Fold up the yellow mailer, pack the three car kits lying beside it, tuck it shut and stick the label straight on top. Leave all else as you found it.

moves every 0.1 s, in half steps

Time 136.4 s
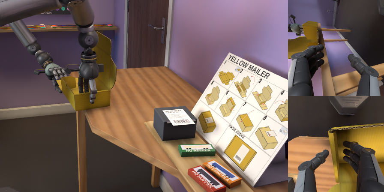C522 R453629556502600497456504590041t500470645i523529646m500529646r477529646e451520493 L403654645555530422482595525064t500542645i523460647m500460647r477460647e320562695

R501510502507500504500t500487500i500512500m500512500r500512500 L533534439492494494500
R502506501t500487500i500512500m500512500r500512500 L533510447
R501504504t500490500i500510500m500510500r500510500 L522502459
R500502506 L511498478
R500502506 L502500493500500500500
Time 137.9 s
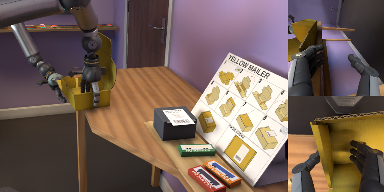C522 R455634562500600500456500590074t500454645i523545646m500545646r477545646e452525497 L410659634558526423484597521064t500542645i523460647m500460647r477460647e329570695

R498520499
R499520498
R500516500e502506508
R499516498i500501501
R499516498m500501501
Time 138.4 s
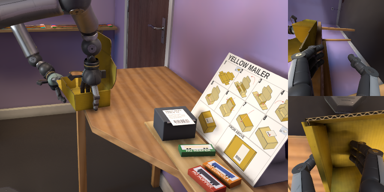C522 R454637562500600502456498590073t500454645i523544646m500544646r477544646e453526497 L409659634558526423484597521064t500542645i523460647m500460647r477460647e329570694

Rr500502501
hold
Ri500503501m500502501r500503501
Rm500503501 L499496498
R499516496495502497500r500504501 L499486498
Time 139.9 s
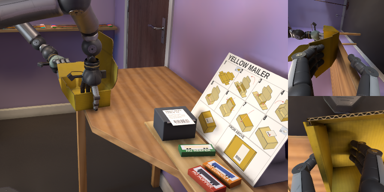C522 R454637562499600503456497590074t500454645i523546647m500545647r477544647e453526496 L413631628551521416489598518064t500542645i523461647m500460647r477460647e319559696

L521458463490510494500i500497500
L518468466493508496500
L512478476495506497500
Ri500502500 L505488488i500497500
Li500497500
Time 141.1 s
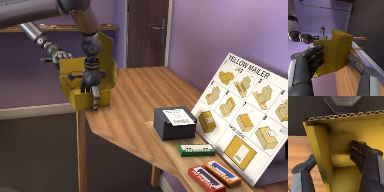C522 R454637562499600503456497590074t500454645i523546646m500545646r477546646e453526496 L417623619545513412494599512064t500542645i523459646m500460647r477460647e324560696

Rm500506501 L519486457496502499500
L522490452498502499500
Rr500502501 L522494452499502498500
L517498462i500500501
L512500474i500501500e525502499
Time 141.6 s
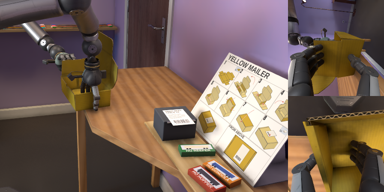C522 R454637562499600503456497590074t500454645i523546647m500545647r477546647e453526496 L423621608544511411495599510065t500542645i523457647m500460647r477460647e332563696

L506500486i500502500
hold
Rm500507500r500501500
hold
hold
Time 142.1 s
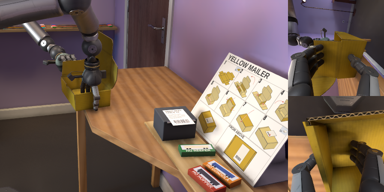C522 R454637562499600503456497590075t500454645i523546647m500546647r477546647e453526496 L424621606544511411495599510065t500542645i523459647m500460647r477460647e334563696

hold
L500500500
Ri500501501m500503501
Rm500502501
Rm500501501
Rm500500501r500501500
Rm500499500
Lt500497500i500503500m500504500r500503500
Rm500498500r500501501 L501502498505500503500t500493500i500507500m500507500r500507500
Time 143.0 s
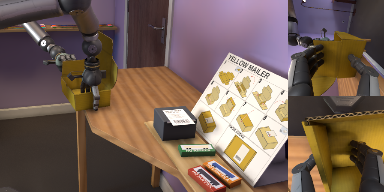C522 R454637562499600503456497590078t500454645i523545646m500549647r477545646e453526496 L423621606544511411495599510065t500542645i523459647m500460647r477460647e334563696

Rm500498500 L503504495510500506500t500490500i500510500m500510500r500510500
Ri500502501m500497500 L502506493515500508500t500488500i500512500m500511500r500512500
L504508491517500508500t500488500i500512500m500512500r500512500
Ri500503501m500497501 L504508493519500507500t500497500i500502500m500502500r500502500
Rm500497501 L504508493519500509500t500487497i500507499m500507499r500507499
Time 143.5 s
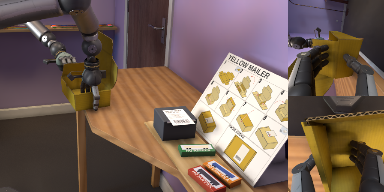C522 R454637562499600503456497590076t500454645i523544646m500547647r477545646e453526496 L424623605543525413489597522039t500529645i523472647m500472647r477472647e334560696

Rr500502501 L504508491520500511500t500478492i500512497m500513497r500513497
Rm500497500 L504510491519500509500t500472488i500517495m500518495r500517495
Ri500504501m500496500 L504510491519500509500t500479491i500515496m500515496r500515496
L504512491517500510500t500491497i500508498m500509498r500509498
Rr500503501 L504512491517500510500t500503503i500503500m500503500r500503500
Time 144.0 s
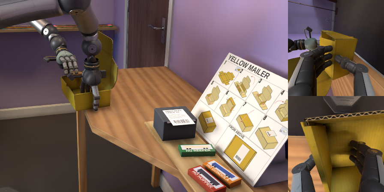C522 R454637562499600503456497590075t500453645i523544647m500546647r477545647e453526496 L424625605540542419482591538004t500505636i523483644m500483644r477483644e336557697

Ri500505501 L503514489520500511500t500510506i500499501m500500501r500499501
L505514488520500511500t500515507i500497501m500498501r500497501
Rr500504500 L505516486517500510500i500497501m500498501r500498501
Ri500506501 L505516488517500510500t500509504i500498501r500498501
L503514489517500510500t500506502i500499501m500499501
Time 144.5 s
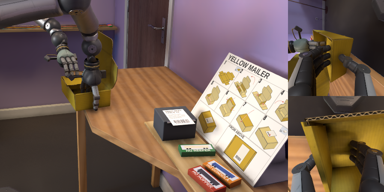C522 R454637562499600503456497590075t500453645i523545646m500546647r477545647e453526496 L425627604537557426475582551021t500517642i523477646m500478646r477478646e341555696

L502512491517500510500t500505502r500500501
Ri500506501 L502512491520500511500
L501510489525500514500t500503501i500501500e554478492
L503510489527500513500e561472487
L503508489527500513500t500501500r500503499
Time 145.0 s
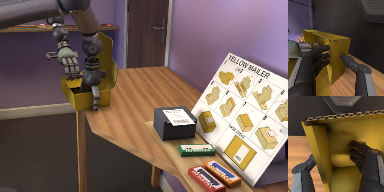C522 R454637562499600503456497590075t500453645i523545647m500546646r477546646e453527496 L426628603531573439468568566028t500521644i523475646m500475647r477475647e351550695

Rm500496501 L501508489527498515500t500498500i500503500r500504499
L502508491525498516500t500497499m500504499
Rr500503501 L504506491525500514500t500495499i500503500
L503506489527500513500t500496499
L503506489527500515500t500497500m500502500
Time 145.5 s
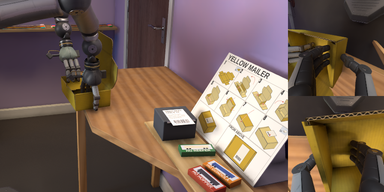C522 R454637562499600503456497590075t500453645i523545647m500546647r477546647e453526496 L426629602521588458461547579026t500521643i523477646m500477646r477477646e368542688

Ri500506500m500495500 L501506489527500513500t500498500
Ri500507500 L501504489527500513500t500499500i500501500r500502500
L501504489525500514500t500499500m500501500r500501500e572466443
L501506489522500513500t500499500
L500506492517500510500t500499500i500499500
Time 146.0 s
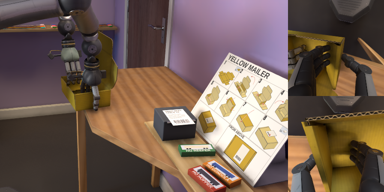C522 R454637562499600503456497590075t500453645i523546646m500546647r477546647e453526496 L427629601510597480457522587028t500522644i523477646m500477646r477477646e386534676

L500504494510500506500t500499500
L499504496i500500501
Ri500505501 Lt500497499i500502499
Ri500504501 Lt500496499
Li500503499m500500501r500500501
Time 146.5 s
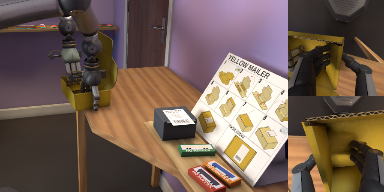C522 R454637562499600503456497590075t500453645i523547647m500546646r477546647e453526496 L427629601508598485456517588028t500523644i523477646m500477646r477477646e389532673

Rm500495500 L499504496501500502500t500489496i500505499m500502500r500502500
L499504496505500505500t500484494i500506499m500504499r500504499
L499504496510500506500t500484494r500505499
Ri500503501 L498504494512500507500t500484494i500505499m500505499r500505499
L500502492515500508500t500485494i500505499m500505499r500505499
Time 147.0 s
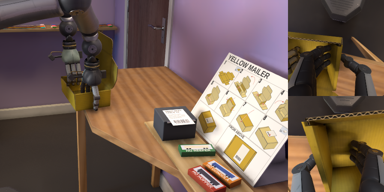C522 R454637562499600503456497590073t500453645i523546647m500544646r477546647e453526496 L426630601505600492456510589022t500518643i523480646m500479646r477479646e393531668

Rm500497501 L500502492515500508500t500485494i500506499m500505499r500506499
Rm500498501 L500500492510500508500t500484494i500506499m500505499
L498498494505500505500t500483493m500505499r500505499
Rm500499501 L497498497t500482492i500505499m500505499r500506498
Ri500502500r500502500 L498496499t500482491i500506498m500506498r500507498
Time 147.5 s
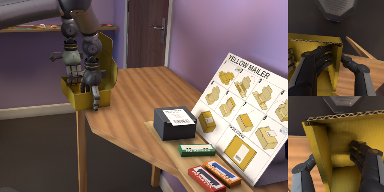C522 R454637562499600503456497590073t500453645i523546647m500544647r477546647e453526496 L426630602500600500455500590017t500516643i523482646m500481646r477481646e398529662

L498496499t500481491i500507498m500507498r500508498
Rm500499500r500502500 L498496499i500508498m500508498r500509498
Rm500500501 L498496499498500499500t500480490i500509498m500509498r500510497
L498496499t500479489m500510497
Ri500501501m500500501 Li500510497r500511496
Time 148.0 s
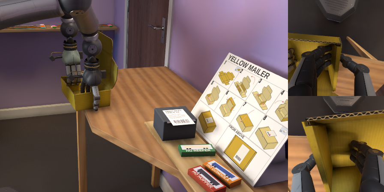C522 R454637562499600503456497590073t500453645i523547646m500544646r477546646e453526496 L426630602501600499455502590016t500514642i523481647m500481647r477481647e397529664

L498496499498500499500t500478488i500511497m500511497r500512496
Rm500501501
Ri500500501r500501500 L500494500498500499500t500476487i500512497m500512497r500513496
L499494498498500499500
Rm500502501 L499494498498500499500t500475485i500512496m500512496r500513496
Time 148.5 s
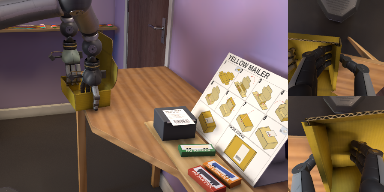C522 R454637562499600503456497590073t500453645i523547647m500544646r477546646e453526496 L426630602502600496455504589014t500514642i523482647m500482647r477482646e395530666

Ri500500501 L499496498498500499500
hold
Ri500499501m500503501 L499494498498500499500
Rr500501501
hold
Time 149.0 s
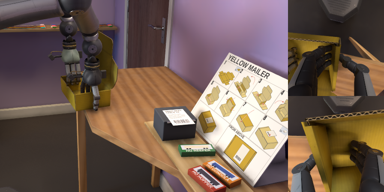C522 R454637562499600503456497590073t500453645i523546647m500544646r477546646e453526496 L426630602503600494456507589014t500514642i523482647m500482647r477482647e393530668

Rm500504501r500500501
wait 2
Ri500498500m500505501
L499496498498500499500
Lt500475485i500511496m500513495r500513495
Rm500506501 L499494498498500499500
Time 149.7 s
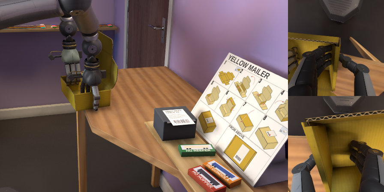C522 R454637562499600503456497590073t500453645i523546646m500544646r477546647e453526496 L426630602504600492455508589014t500514642i523482647m500482647r477482647e393531669

Ri500498501 L501494498498500499500
L499494498495500497500
Rm500507501
hold
Ri500497501m500508501 L501496498
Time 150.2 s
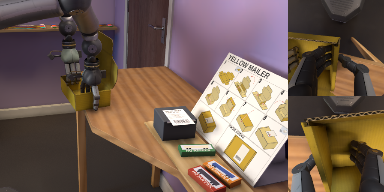C522 R454637562499600503456497590073t500453645i523546647m500544647r477546647e453526496 L425630602505599490456512589012t500513642i523483647m500483647r477483647e391532671

Li500510497r500513495
hold
Rm500509500r500499500
hold
Li500508498m500511496
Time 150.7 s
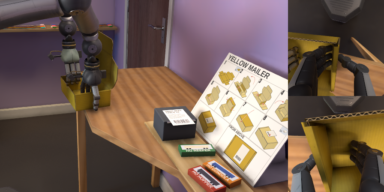C522 R454637562499600503456497590074t500453645i523546647m500545647r477546647e453526496 L425630603505599490456512589010t500512641i523484646m500484646r477484646e391532671

Ri500497500 L501494496498500499500
hold
L501492498498500499500
Ri500497501m500503501 L503492497495500497500
L503492495495500497500t500476485m500511496r500512496
